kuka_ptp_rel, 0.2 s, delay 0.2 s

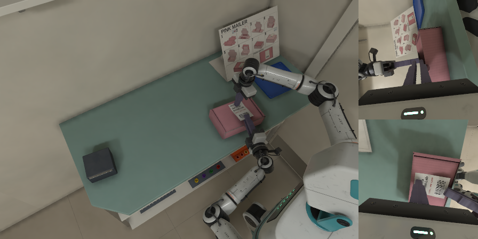R joints 100 40 -96 68 -83 93 -44, 573 -300 933, 1 0 -100, -95 30 -1, 0. L joints 44 -9 -80 94 -27 -62 -23, 481 -261 939, 82 -56 -15, -13 8 -99, 12. Torso joints 302. Base. Camera 247 391 1902, 39 -35 -85, -66 -75 0

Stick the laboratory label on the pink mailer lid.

L: PTP_REL {A1 -3.09, A2 0.54, A3 -2.47, A4 5.57, A5 -2.83, A6 -4.82, A7 -0.78}
